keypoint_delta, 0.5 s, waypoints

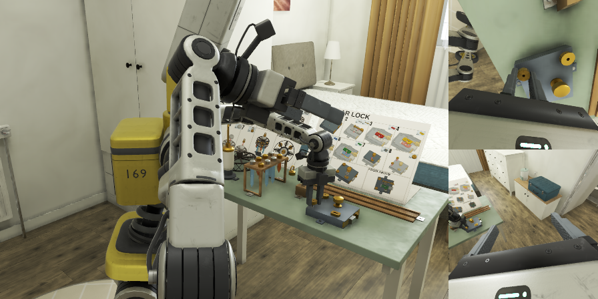R 142 161 600, 89 42 20, 31 -22 -92, 110. L 298 600 1143, 0 100 0, 96 0 29, 24. Base. Camera 652, 0 34 94, 100 0 0

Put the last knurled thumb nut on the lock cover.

L500511500490500497508500503 B500500500
